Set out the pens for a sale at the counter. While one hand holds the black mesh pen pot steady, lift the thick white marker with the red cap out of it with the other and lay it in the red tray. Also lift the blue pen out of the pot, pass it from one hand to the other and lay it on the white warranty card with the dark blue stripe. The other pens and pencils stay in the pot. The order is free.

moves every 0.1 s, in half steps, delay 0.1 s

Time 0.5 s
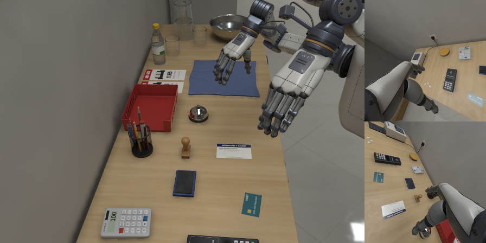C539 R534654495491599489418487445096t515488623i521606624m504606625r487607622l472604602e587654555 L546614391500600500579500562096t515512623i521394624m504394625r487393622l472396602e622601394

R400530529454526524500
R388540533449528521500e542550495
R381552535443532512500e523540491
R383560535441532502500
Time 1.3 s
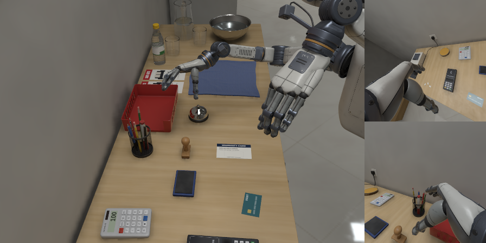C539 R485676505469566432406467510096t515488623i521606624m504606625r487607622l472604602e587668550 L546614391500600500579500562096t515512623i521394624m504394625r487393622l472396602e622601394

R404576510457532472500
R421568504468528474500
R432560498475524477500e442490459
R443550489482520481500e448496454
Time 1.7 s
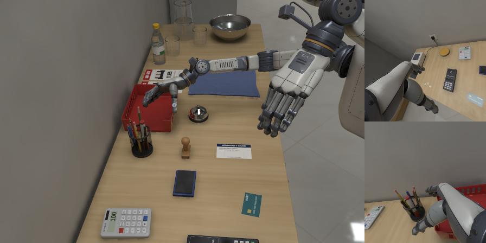C539 R467691505467553422406492534096t515488623i521606624m504606625r487607622l472604602e573668540 L546614391500600500579500562096t515512623i521394624m504394625r487393622l472396602e622601394

R450542484489516484500
R470526486494510491500
R489508494
hold
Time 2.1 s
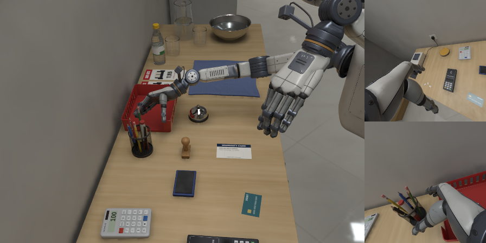C539 R460697503464551422409500542096t515488623i521606624m504606625r487607622l472604602e567669533 L546614391500600500579500562096t515512623i521394624m504394625r487393622l472396602e622601393

hold
R490508484
R483516469
R479520459
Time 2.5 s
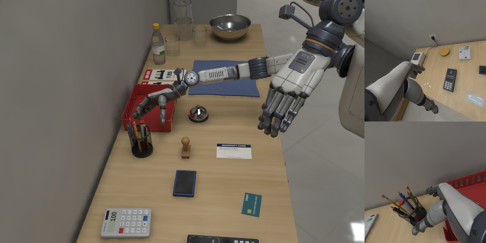C539 R458699500464551422409500542096t515488623i521606624m504606625r487607622l472604602e565670529 L546614391500600500579500562096t515512623i521394624m504394625r487393622l472396602e622601393

R479522459
R481522459
R484522460
R484518464
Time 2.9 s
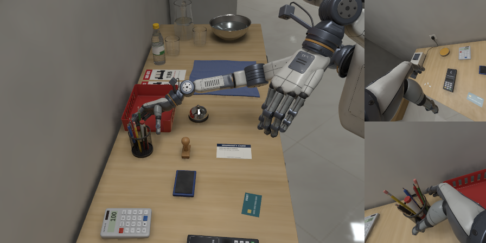C539 R454703491464551422409500542096t515488623i521606624m504606625r487607622l472604602e560671520 L546614391500600500579500562096t515512623i521394624m504394625r487393622l472396602e622601393

R486514472
R493508485
R499504494500500498500
hold
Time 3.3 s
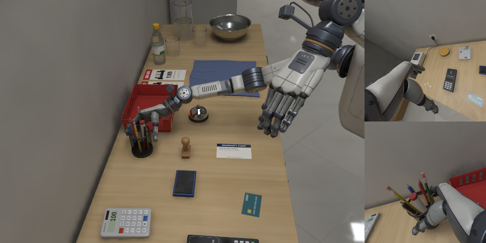C539 R452705487464551422409501542096t515488623i521606624m504606625r487607622l472604602e558671515 L546614391500600500579500562096t515512623i521394624m504394625r487393622l472396602e622601393

Rt500505501i500495501m500495500r500495500l500497502
hold
Ri500495501m500495500r500495500l500497502
Rt500504501m500499500r500497500l500497501
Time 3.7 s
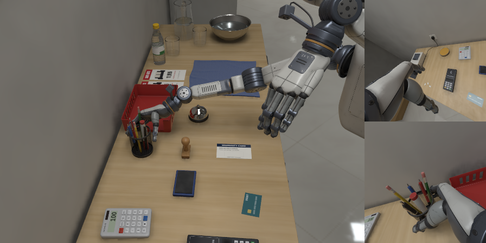C539 R452705487464552422409501542093t515493624i521600625m504601625r488601622l472601604e558671515 L546614391500600500579500562096t515512623i521394624m504394625r487393622l472396602e622601393

Rt500509502i500496501m500499500r500497500l500497502
Rt500504501i500499500m500499500
Rt500510501i500495501m500497500
Rt500515501i500492501m500495500r500499500
Rt500518501i500491502m500494501
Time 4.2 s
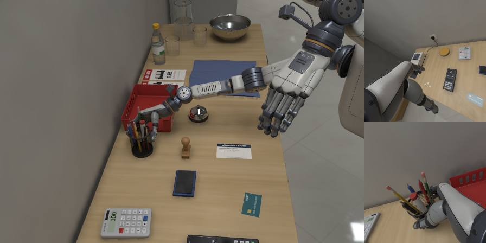C539 R452705487464552422409501542081t515502626i521596626m504599625r488599622l472598605e558671515 L546614391500600500579500562096t515512623i521394624m504394625r487393622l472396602e622601393

Rt500495499i500503499m500499500r500495500l501496502
Rt500497500i500499500
Rt500502500i500496500m500499500
Rt501513500i500492501m500496500r500501500l500501500
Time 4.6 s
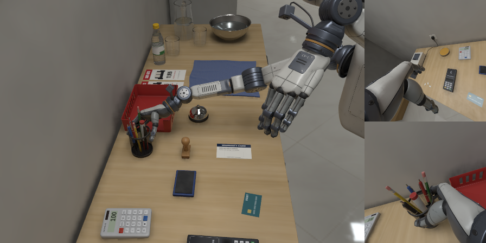C539 R452705487464552422409501542079t515502626i521595626m504597625r488594622l473595607e558671515 L546614391500600500579500562096t515512623i521394624m504394625r487393622l472396602e622601393

Rt501521499i500489501m500493500r500498500l500499500
Rt501520499i500489501
Rt501521499i499487501m500493500r500496500l500498501
hold
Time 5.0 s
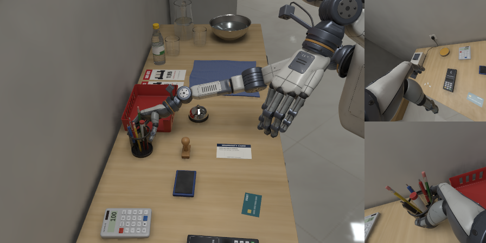C539 R452705487464552422409501542073t515507626i521594626m504595625r488592622l473591609e558671515 L546614391500600500579500562096t515512623i521394624m504394625r487393622l472396602e622601393

Ri499486501
Rt501520498i500486500
hold
hold
Rt501523498i500486500m500492499r500498500l500499500
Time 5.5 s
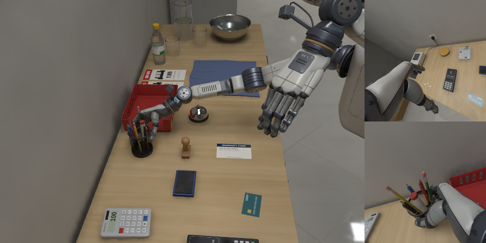C539 R452706487464552422409501542073t515506625i521593626m504595625r488591622l473592608e558671515 L546614391500600500579500562096t515512623i521394624m504394625r487393622l472396602e622601393

hold
Ri500485501m500491500r500497500l500498501
hold
hold
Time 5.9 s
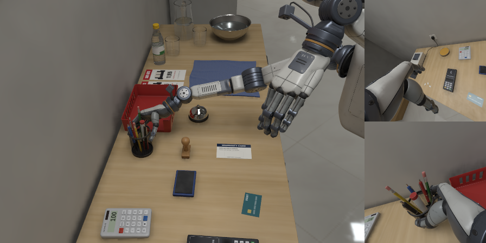C539 R452706487464552422409501542073t515506625i521593626m504594625r488591621l473590609e558671515 L546614391500600500579500562096t515512623i521394624m504394625r487393622l472396602e622601393

R500492500
R500484500
R504478497500498502500
R507476494500496502500
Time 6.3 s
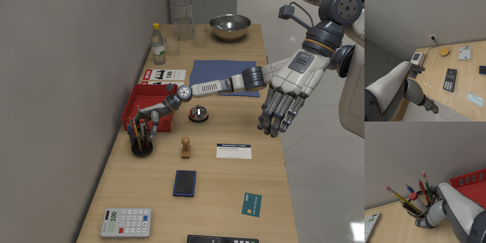C539 R452703487465551422409500542073t515506625i521592626m504594625r488590621l473590609e558671517 L546614391500600500579500562096t515512623i521394624m504394625r487393622l472396602e622601393

R512476489500494500500t502524498i499486500r500497500
R515478485500494500500
R517484484500494500500
R517486482498492500500
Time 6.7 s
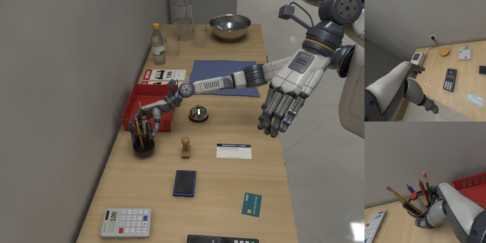C539 R456699484468552421407500538072t515506625i520592626m504594625r487590621l473590609e561670522 L546614391500600500579500562096t515512623i521394624m504394625r487393622l472396602e622601393

R519488482498490500500
R519490482500490500500
R519490482500492500500
R521492481500492500500
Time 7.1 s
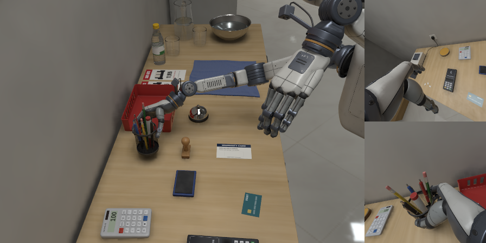C539 R460697479473551418405501531072t515506625i520592626m504593625r487590621l473590609e562671524 L546614391500600500579500562096t515512623i521394624m504394625r487393622l472396602e622601394

R520494479500490500500
R520494479500490500500
R518494480500490500500
R520496479498490500500
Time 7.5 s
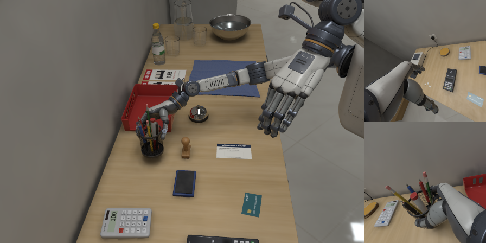C539 R465696475480552417403500524072t515506625i520592626m504593625r487590621l473590609e563671526 L546614391500600500579500562096t515512623i521394624m504394625r487393622l472396602e622601394

R521496481498492500500e505496513
R520498479500492500500
R520496479500490500500
R520498479500490500500
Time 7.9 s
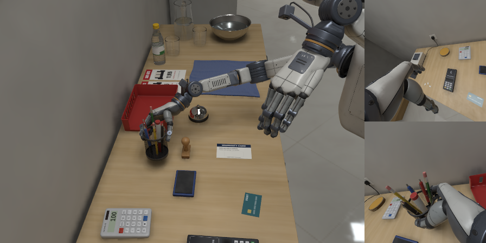C539 R469695470485551415402501518072t515506625i520592626m504593625r487590621l473590609e565671528 L546614391500600500579500562096t515512623i521394624m504394625r487393622l472396602e622601394

R521498481500490500500
R521498481500490500500
R520498479500492500500
R520498479500492500500
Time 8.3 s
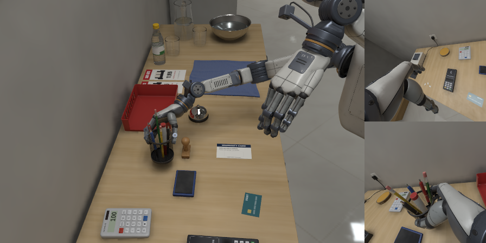C539 R474695466491551415401501511072t515506625i520592626m504593625r487590621l473590609e565671529 L546614391500600500579500562096t515512623i521394624m504394625r487393622l472396602e622601394

R521498481500490500500t500525498
R521498481500490500500
R520500479500490500500
R522500479500490500500
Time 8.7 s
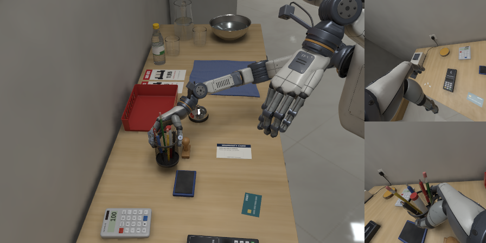C539 R479695461497552414400501503072t514506625i520592626m504594625r487590621l473590609e566672530 L546614391500600500579500562096t515512623i521394624m504394625r487393622l472396602e622601394

R520498479498492500500
R521498481500492500500
R519498484500492500500
R516500487500494500500
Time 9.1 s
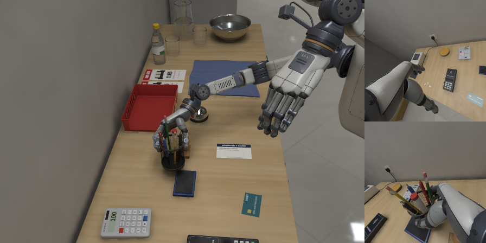C539 R483695457503551414400501497072t514506625i520592626m504594625r487590621l473590609e567672530 L546614391500600500579500562096t515512623i521394624m504394625r487393622l472396602e622601394

hold
R502500498500498500500
hold
R500498500
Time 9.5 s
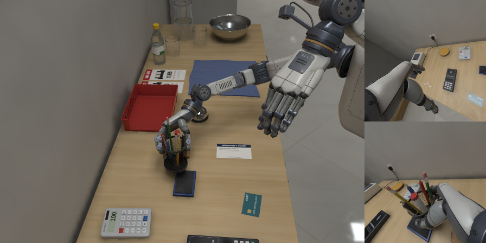C539 R484695456504551414400500495072t514506625i520592626m504594625r487590621l473590609e567673530 L546614391500600500579500562096t515512623i521394624m504394625r487393622l472396602e622601394

R502498500
R507500494500498500500
R512500489500494500500
R517500484500492500500
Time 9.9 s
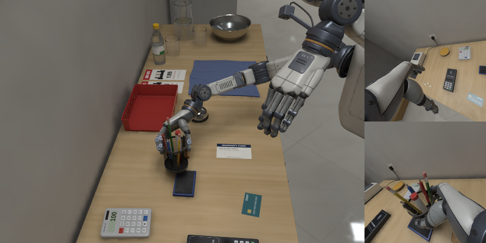C539 R486695455506551414400501493072t514506625i520592626m504594625r487590621l473590609e567673530 L546614391500600500579500562096t515512623i521394624m504394625r487393622l472396602e622601394

R519498482500492500500
R521500481500492500500
R521500481500492500500
R521498481500492500500t502525498
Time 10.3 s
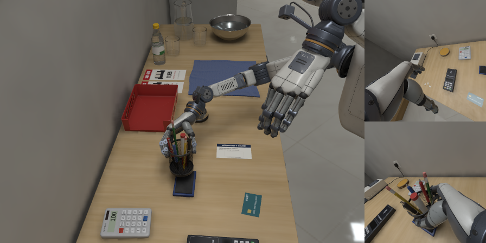C539 R491695451511551415401501487072t514506625i520592626m504594625r487590621l473590609e567674530 L546614391500600500579500562096t515512623i521394624m504394625r487393622l472396602e622601394

R521498481500490500500
R521500481500490500500
R520500479498490500500
R520500479498492500500
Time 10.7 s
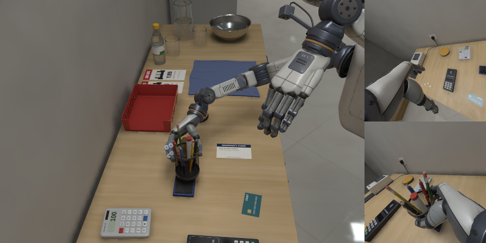C539 R495695447517551416402501480072t515506625i520592626m504594625r487590621l473590609e568675529 L546614391500600500579500562096t515512623i521394624m504394625r487393622l472396602e622601394

R521498481500492500500
R521500483500492500500
R521500481500490500500
R521502481500490500500
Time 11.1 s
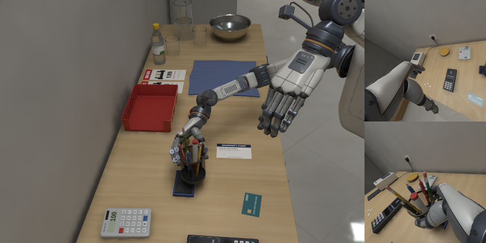C539 R500696443523551417403501474072t515506625i520592626m504594625r487590621l473590609e568675528 L546614391500600500579500562096t515512623i521394624m504394625r487393622l472396602e622601394

R521502481500492500500
R521504481500492500500
R521504481500492500500
R521504481500490500500
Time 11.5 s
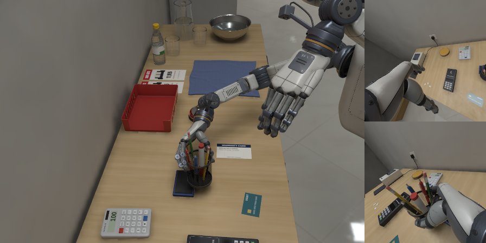C539 R505696439528551419405500468072t515506625i520592626m504594625r487590621l473590609e568677527 L546614391500600500579500562096t515512623i521394624m504394625r487393622l472396602e622601394

R521504483500490500500
R521506483500492500500
R521508481500492500500
R521510481500492500500
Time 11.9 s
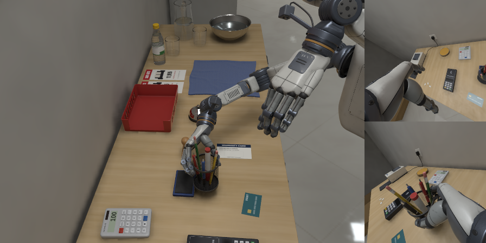C539 R510698435533551421408501461072t515506625i520592626m504594625r487590621l473590609e568678525 L546614391500600500579500562096t515512623i521394624m504394625r487393622l472396602e622601394

R519510484500492500500
R518514486500492500500
R516516487500494500500
R512516489500496500500
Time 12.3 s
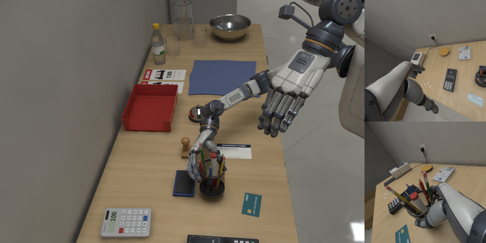C539 R514701431538552423410501456072t515506625i520592626m504594625r487590621l473590609e569680523 L546614391500600500579500562096t515512623i521394624m504394625r487393622l472396602e622601394

R509516492500496500500
R505514495
R504508497
R502506500
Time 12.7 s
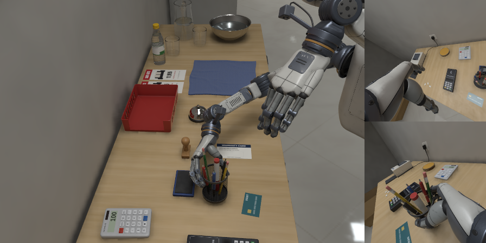C539 R515704430539552424411501455072t515506625i520592626m504594625r487590621l473590609e569682522 L546614391500600500579500562096t515512623i521394624m504394625r487393622l472396602e622601394

R502506500
R500508500
R500506500
R500504500
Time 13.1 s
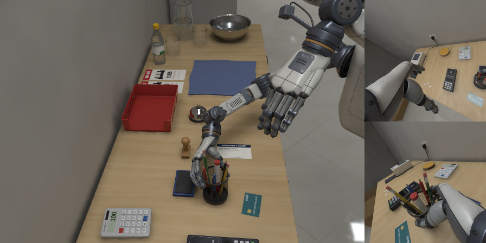C539 R515706430539552424411501455072t515506625i520592626m504594625r487590621l473590609e570682521 L546614391500600500579500562096t515512623i521394624m504394625r487393622l472396602e622601394

hold
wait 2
Rt500513500i500493501m500496500r500499500
Rt499500500i500499500m500499500r500500501
Rt500498500i500502500m500502500r500502500l500502499
